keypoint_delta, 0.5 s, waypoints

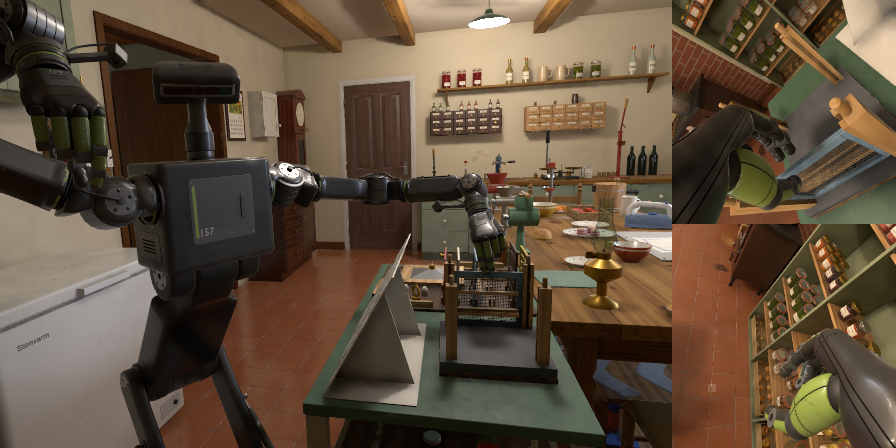R -310 27 563, 0 100 0, 72 0 -69, 22, tips 15 21 124, 15 72 125, 6 43 74, -10 40 66, -21 39 60. L 370 320 1115, 20 98 -7, 21 3 98, 22, tips 15 -28 125, 23 -65 126, 6 -66 125, -10 -40 65, -22 -39 60. Base. Camera 514, -1 17 99, 100 4 0

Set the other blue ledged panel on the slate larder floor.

R499500500501500500501500500t500500500i500500500m500500500r500500500l500500500 L531477574451504526492506518t500500500i500500500m500499499r500500501l500500500 B500500500
